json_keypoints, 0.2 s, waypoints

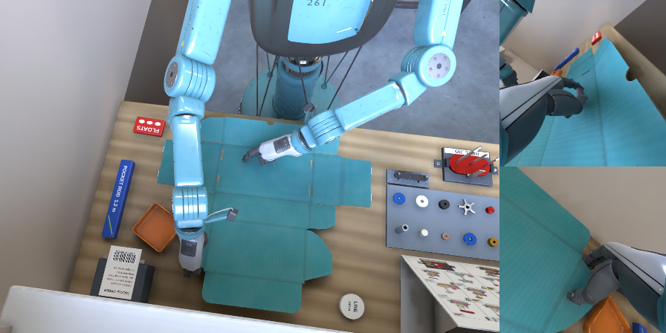R 667 -387 39, -16 6 -99, 92 -35 -17, 50, tips 15 15 125, 21 80 125, 4 79 125. L 432 -186 0, 2 -15 -99, -13 98 -15, 0, tips 33 -78 95, 29 -110 121, 5 -40 64. Base. Camera 785 -275 969, -33 4 -94, 11 99 0
{"right": {"points": [686.0, -393.6, 157.3, 635.0, -374.5, 44.7, 699.7, -399.0, 33.1], "thumb": [15.2, 14.6, 124.5], "index": [21.1, 80.3, 125.4], "middle": [4.2, 79.0, 125.3]}, "left": {"points": [429.7, -168.7, 119.1, 430.4, -176.6, -1.1, 433.1, -196.2, 1.9], "thumb": [32.9, -78.3, 94.5], "index": [29.2, -109.8, 121.2], "middle": [5.4, -40.0, 64.2]}, "base": [0.0, 0.0, 0.000]}

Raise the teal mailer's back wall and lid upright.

{"right": {"points": [674.6, -391.3, 172.6, 625.3, -374.1, 59.1, 689.5, -397.2, 48.7], "thumb": [15.3, 14.4, 124.5], "index": [21.0, 79.9, 125.4], "middle": [4.0, 79.2, 125.2]}, "left": {"points": [427.9, -170.0, 108.6, 427.8, -172.1, -11.8, 430.3, -191.8, -9.8], "thumb": [33.5, -79.2, 94.2], "index": [29.8, -92.2, 125.8], "middle": [5.3, -40.0, 64.1]}, "base": [0.0, 0.7, 0.000]}
